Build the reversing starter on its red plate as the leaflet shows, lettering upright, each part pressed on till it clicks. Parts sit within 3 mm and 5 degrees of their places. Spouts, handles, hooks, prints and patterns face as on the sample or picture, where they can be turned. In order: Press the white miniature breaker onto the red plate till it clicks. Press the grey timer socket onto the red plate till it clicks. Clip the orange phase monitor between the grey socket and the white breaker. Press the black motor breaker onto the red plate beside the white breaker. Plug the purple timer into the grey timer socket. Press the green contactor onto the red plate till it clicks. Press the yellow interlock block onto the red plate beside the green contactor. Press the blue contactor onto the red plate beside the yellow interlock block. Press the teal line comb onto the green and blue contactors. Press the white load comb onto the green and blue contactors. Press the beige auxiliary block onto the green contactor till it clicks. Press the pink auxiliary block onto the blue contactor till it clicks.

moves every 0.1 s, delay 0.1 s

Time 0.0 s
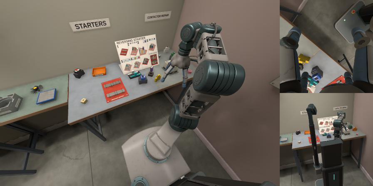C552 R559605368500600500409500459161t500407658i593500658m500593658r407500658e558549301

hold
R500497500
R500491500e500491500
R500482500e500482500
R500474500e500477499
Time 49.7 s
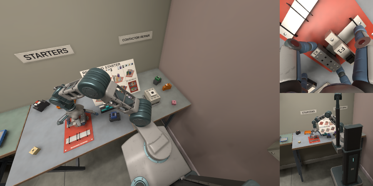C552 R395668320499600500463499593073t500455656i598500656m500547657r402500656e458567312

R500494500500499501500
R499495500
R500500500
R500505500
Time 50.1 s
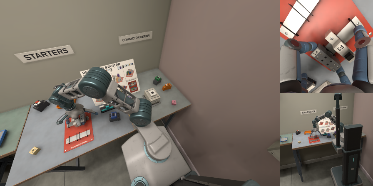C552 R394666320497600500462499593073t500455656i598500656m500547657r402500656e459566312

R500508500
R500508500t500522494m500465488
Rt500507498m500487497
R499506499500500500500t500499500m500501500
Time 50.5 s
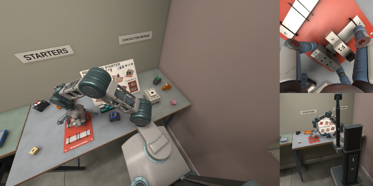C552 R394668320497600500462499592073t500455656i598500656m500547657r402500656e458567312

Rt500497500m500503500
Rt500496500m500505500
Rt500494501i513500493m500505500r487500493
Rt500494501i518500489r485500491
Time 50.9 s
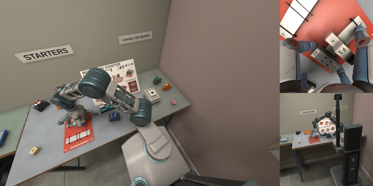C552 R394669320497600500462499592079t500452656i598500656m500550657r402500656e458567312

Ri518500488m500502500r486500491
Ri514500490r490500493
Ri510500492r490500492
Rr490500492
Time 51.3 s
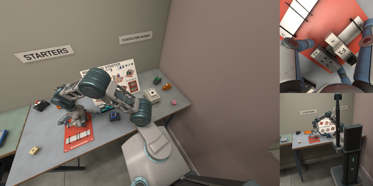C552 R394669320497600500462499592089t500446657i617500644m500554657r386500647e458567312

Ri504500497
hold
R500499500
R500496500r499500499
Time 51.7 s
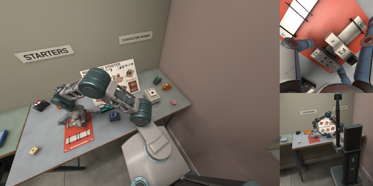C552 R394669320497600500462499592089t500446657i623500639m500554657r377500639e458567312

R500491501
R500486501500499499500
R500484501500498498500
R500486500500497498500
